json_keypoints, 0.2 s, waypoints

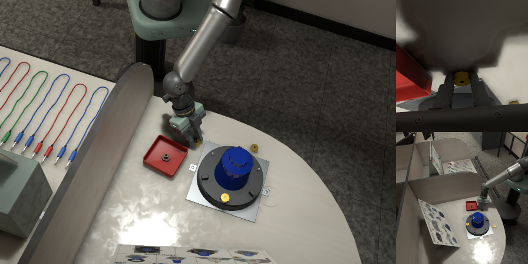R 607 -2 19, 42 27 -87, -55 84 0, 24. Base. Camera 1218 -300 1169, -47 23 -85, 25 96 12
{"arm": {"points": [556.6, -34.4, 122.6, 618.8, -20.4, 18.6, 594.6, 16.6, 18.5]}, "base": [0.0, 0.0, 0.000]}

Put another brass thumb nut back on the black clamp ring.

{"arm": {"points": [558.9, -31.4, 143.6, 615.1, -8.8, 39.6, 604.6, 8.4, 39.6]}}
